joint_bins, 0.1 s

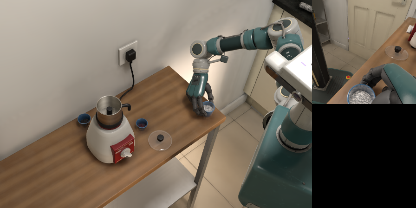R joints 59 74 -94 79 131 -80 -84, 323 -370 892, -50 6 -86, 14 99 -1, 47, tips 15 16 124, 24 78 125, 6 78 125, -10 40 66, -21 39 59. Torso joints 796. Base. Camera 151 585 2074, 23 -58 -78, -89 -45 6

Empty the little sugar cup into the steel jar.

128 128 128 128 128 128 128 80 128 132 127 128 126 128 128 127 128 128 128 128 128 128 128 128 128 128 128
